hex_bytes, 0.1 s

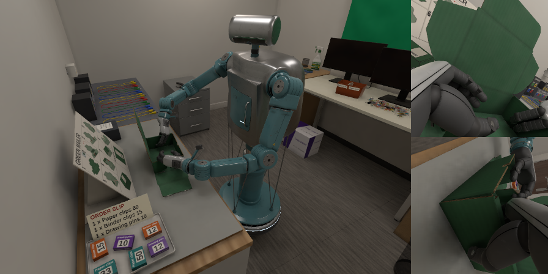R -263 656 974, -49 86 -17, 36 2 -93, 4, tips 15 40 122, 21 59 124, 4 60 123. L -187 611 826, -36 25 90, 93 15 33, 30, tips 18 -25 124, 21 -70 125, 5 -70 125. Base. Camera 1493, -1 54 84, 100 1 0

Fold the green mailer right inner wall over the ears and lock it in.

80C80780E81B75B7E0FFF7FD7EE8077FE80C806800800800800800800800800800AD3800800800800800800800800800800800800
